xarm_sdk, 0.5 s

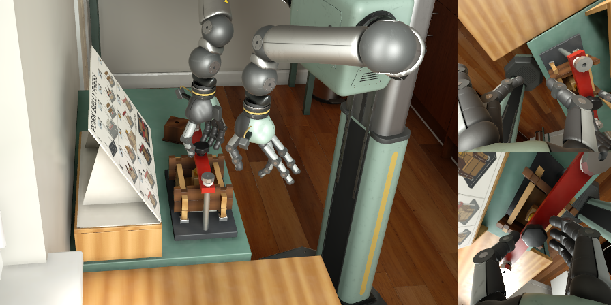R 466 42 188, 1 0 -100, -91 -41 -1, 51, tips 0 -35 145, 23 33 146, 0 34 147, -23 33 146. L 415 219 223, 0 0 -100, 67 -74 0, 38, tips 0 29 145, 23 -102 129, 0 -27 146, -23 -103 129. Base. Camera 1033 1304 1078, -38 -74 -55, -91 42 6
right.set_servo_cartesian([466.1, 42.1, 187.5, -179.6, 0.1, -66.1])
right.set_gripper_position(344)
right.move_thumb(0.0, -34.8, 144.8)
right.move_index(23.0, 32.8, 146.5)
right.move_middle(0.0, 34.0, 146.6)
right.move_ring(-23.0, 32.9, 146.3)
left.set_servo_cartesian([415.3, 219.0, 223.4, -179.9, -0.1, 42.0])
left.set_gripper_position(254)
left.move_thumb(0.0, 28.9, 145.1)
left.move_index(23.0, -102.4, 129.1)
left.move_middle(0.0, -26.6, 146.2)
left.move_ring(-23.0, -102.5, 129.2)
base.move(0.0, 0.0, 0.0)

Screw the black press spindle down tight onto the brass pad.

right.set_servo_cartesian([465.0, 43.8, 187.9, -179.8, 0.0, -0.2])
right.set_gripper_position(348)
right.move_thumb(0.0, -34.7, 144.9)
right.move_index(23.0, 33.2, 146.5)
right.move_middle(0.0, 33.6, 146.5)
right.move_ring(-23.0, 32.7, 146.4)
left.set_servo_cartesian([415.2, 218.9, 223.3, -179.9, -0.2, 42.0])
left.set_gripper_position(251)
left.move_thumb(0.0, 28.8, 145.2)
left.move_index(23.0, -102.1, 129.4)
left.move_middle(0.0, -26.4, 146.2)
left.move_ring(-23.0, -102.4, 129.3)
